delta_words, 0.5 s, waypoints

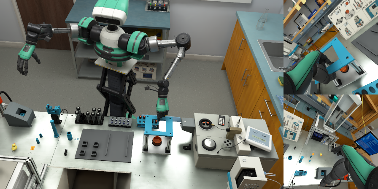R -596 965 1189, 0 100 0, -43 0 -90, 96, tips 15 -12 123, 21 106 124, 4 106 125, -13 107 122, -28 104 102. L 161 1277 1101, 2 99 -11, 7 11 99, 15, tips 15 -26 124, 15 -65 126, 7 -45 62, -10 -42 56, -22 -42 51. Base. Camera 1468, 3 70 72, 100 -4 0

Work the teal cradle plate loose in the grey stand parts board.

R right 0 L down 11 tipaway 1 tipright 1 close 14t502480494i504522492m500500500r500500500l500500500 B500500500
